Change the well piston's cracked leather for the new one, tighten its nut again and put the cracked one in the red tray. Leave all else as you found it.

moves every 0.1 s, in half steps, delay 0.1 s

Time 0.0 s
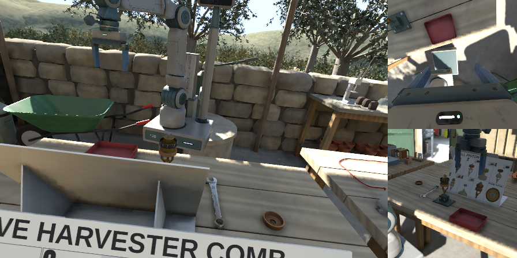C523 R422531450501600500403500525110e478474518

hold
B505500504
B518500515
B534501530
B546502541
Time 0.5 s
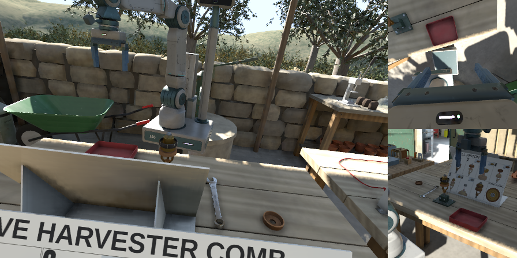C523 R423531444500600500402500522110e477474515

R501502496 B549502543
B543501536
B529501524
B513500510
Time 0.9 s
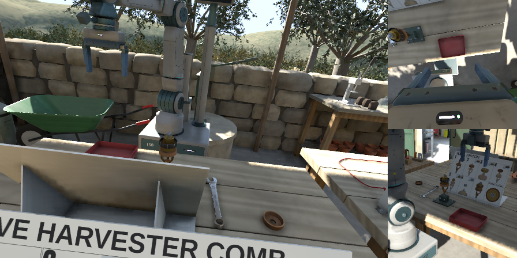C523 R430532418500600501401500511110e476474496

hold
R498498504
hold
hold
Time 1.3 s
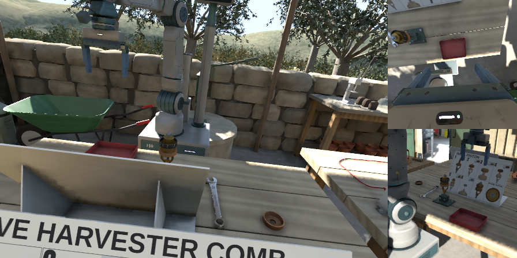C523 R431531417500600500400500510110e476474492

hold
E497500
E480500
E455501
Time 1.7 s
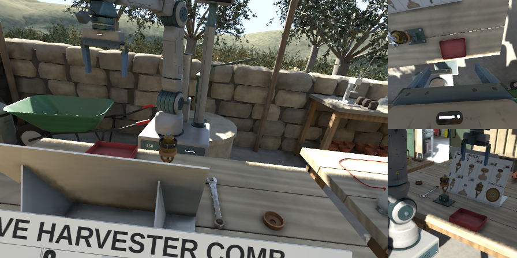C523 R431531417500600500401500510110e476474492

E436501
E435501
E455501
hold
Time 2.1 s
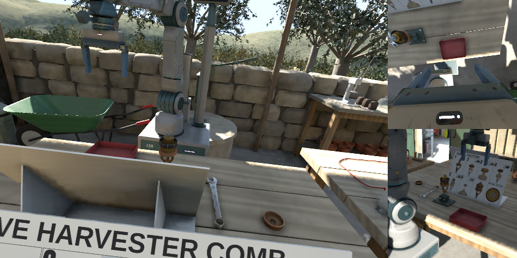C523 R431531417500600500401500510110e476474492

hold
hold
hold
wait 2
R511502496500500500460
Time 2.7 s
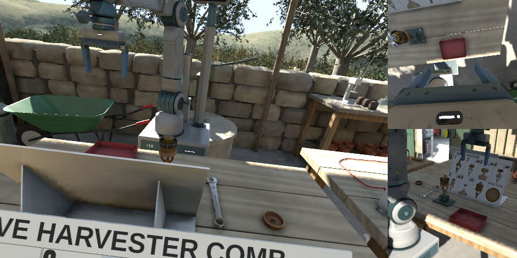C523 R431531417500600500400500510110e476474492

R526504490498500501460
R550508480498498501460
R573512471500498500474
R590516462500498500500
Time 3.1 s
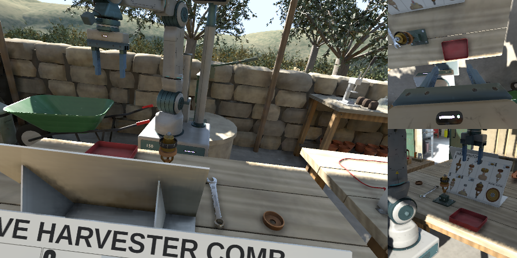C523 R438533414500600500400500509049e477474493

R602516458500496500500
R606518458500494500500
R606518458
R604518457499496498500
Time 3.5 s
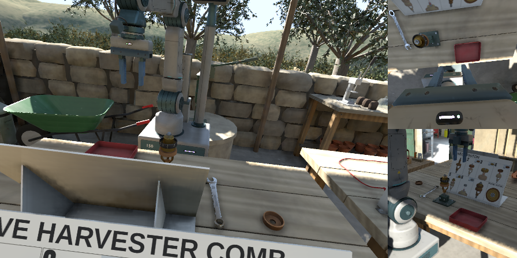C523 R460536406499600500400499506044e478474491

R604518457499494498500
R606518458499494498500
R606518458499494498500
R605518456
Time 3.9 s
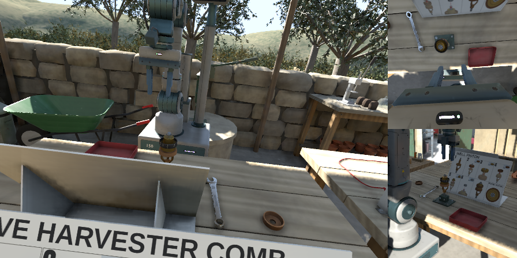C523 R479540398500600500400500503044e478474486

R604518457500496500500
R604520457500496500500
R602524460499494498500
R599536461
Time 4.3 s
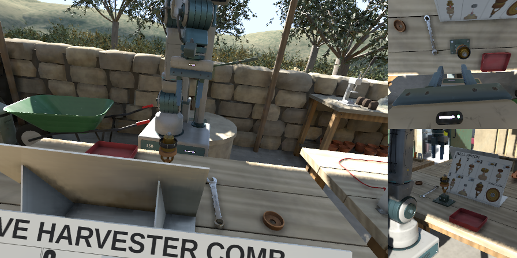C523 R504544388499600500400499500044e480476470

R592550462
R579570467500498500500
R564586473
R545600482
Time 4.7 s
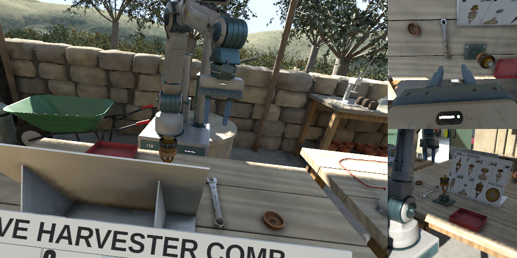C523 R521554382500600501400500498044e484480460

R526608490
R511612496
R503612497
R499610498
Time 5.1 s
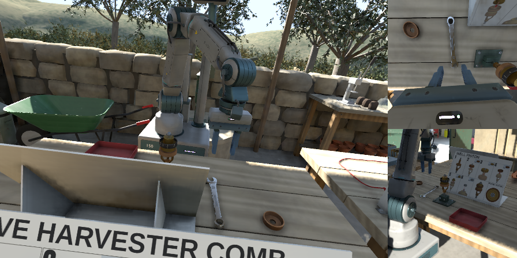C523 R528576379500600501400500497044e487484450

R500606500
R500590500
R498570501
R498544501
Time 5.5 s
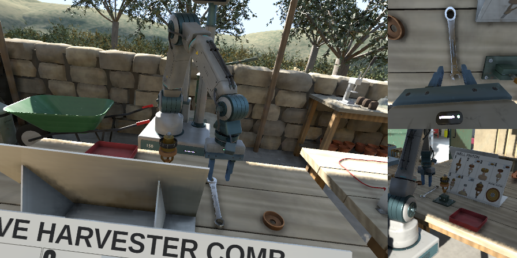C523 R528600379500600501400500497044e491491439

R500526500
R500512500
hold
hold
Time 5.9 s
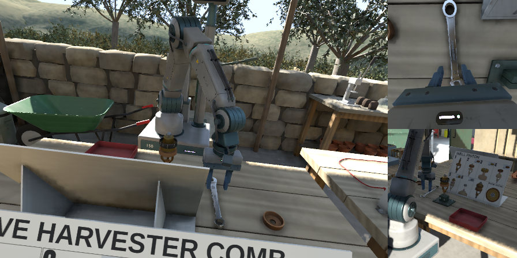C523 R528605379500600500400500498044e491492438

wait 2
R499500498
R497504497
R494506496
R494506496
